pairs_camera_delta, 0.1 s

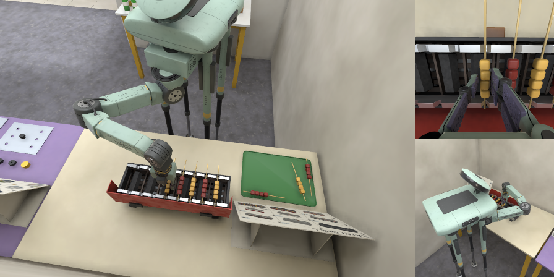R -164 184 897, -2 56 83, 99 12 -6, 26. Base. Camera 985, 2 -56 -83

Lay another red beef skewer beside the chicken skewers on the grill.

position x=+1 y=-3 z=-4 rotation rx=-0.1 ry=+0.0 rz=+0.1 grip=+7 | base forward=+0 left=+0 turn_left=+0.0
